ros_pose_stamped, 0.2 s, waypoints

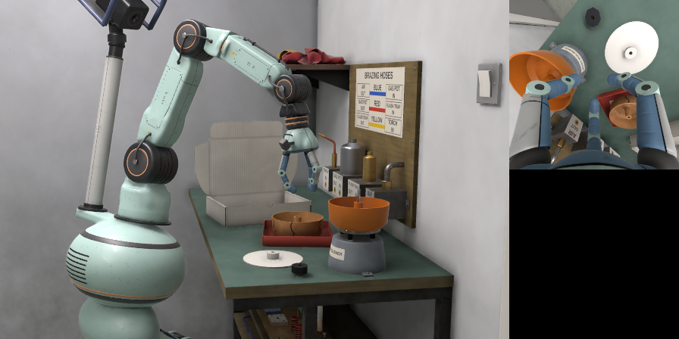R 135 -454 200, 4 -16 -99, 17 97 -16, 46, tips 0 -31 146, 27 16 147, -27 15 147. Base. Camera -1019 -1563 477, 66 74 -15, 75 -66 0
pose: {position: {x: 0.1353, y: -0.4538, z: 0.1995}, orientation: {x: 0.084, y: 0.993, z: -0.080, w: 0.027}}
gripper: {position: 0.0460}
thumb: {thumb_x: 0.0000, thumb_y: -0.0311, thumb_z: 0.1463}
index: {index_x: 0.0269, index_y: 0.0157, index_z: 0.1465}
middle: {middle_x: -0.0267, middle_y: 0.0152, middle_z: 0.1467}
base: {forward: 0.0000, left: 0.0000, turn_left: 0.000}

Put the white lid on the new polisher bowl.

pose: {position: {x: 0.1116, y: -0.4174, z: 0.1704}, orientation: {x: 0.137, y: 0.990, z: -0.039, w: 0.016}}
gripper: {position: 0.0457}
thumb: {thumb_x: 0.0000, thumb_y: -0.0312, thumb_z: 0.1463}
index: {index_x: 0.0265, index_y: 0.0158, index_z: 0.1465}
middle: {middle_x: -0.0269, middle_y: 0.0152, middle_z: 0.1467}
base: {forward: 0.0000, left: 0.0001, turn_left: 0.000}
